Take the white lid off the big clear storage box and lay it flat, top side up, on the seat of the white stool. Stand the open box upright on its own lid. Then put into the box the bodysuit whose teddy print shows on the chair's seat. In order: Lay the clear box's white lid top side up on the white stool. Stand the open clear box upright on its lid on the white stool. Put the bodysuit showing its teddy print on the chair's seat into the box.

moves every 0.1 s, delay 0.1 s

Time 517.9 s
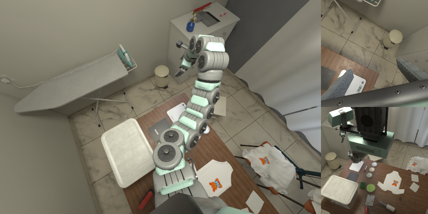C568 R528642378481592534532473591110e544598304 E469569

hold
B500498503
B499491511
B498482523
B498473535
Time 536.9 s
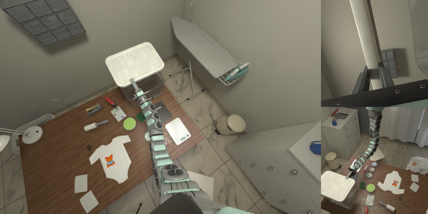C568 R443667370449481584490598516023e493674256 E469569

B470502500
B465502500
B461503500
B456504500
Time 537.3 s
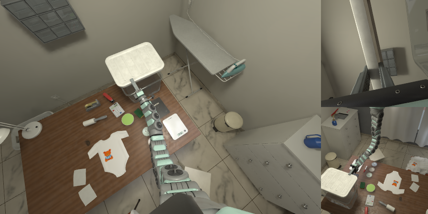C568 R443667370448481584490598516023e492674257 E469569

B452504500
B449504500
B445504500
B442504500
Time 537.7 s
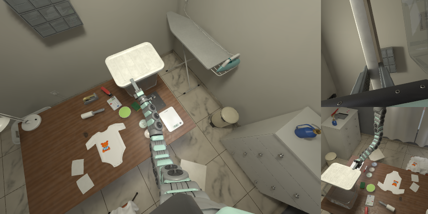C568 R443667370448481584490598516023e492674257 E469569

B438504501
R500499500 B436505501
B434505500
B432505500
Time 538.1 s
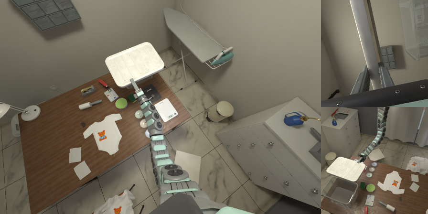C569 R443667370448481584490598516023e492674258 E469569

B429505500
B428505500
B428506500
B427506500
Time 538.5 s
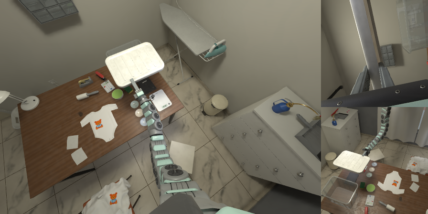C569 R443667370448481584490598516023e492674258 E469569

B427505500
B427505500
B428505500
B428506500
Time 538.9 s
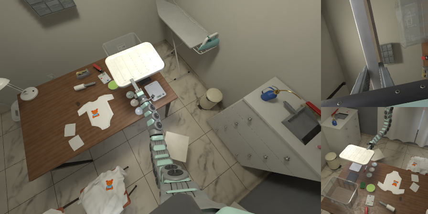C569 R443667370448481584490598516023e491674258 E469569

B430505501
B432505501
B434505500
B436505500
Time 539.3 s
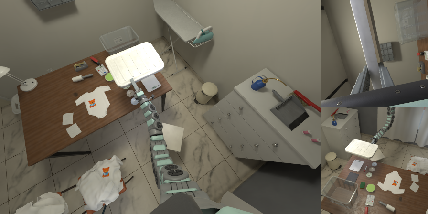C569 R443667370448481584490598516023e492674258 E469569

B438505500
B442504500
B445504500
B449504500
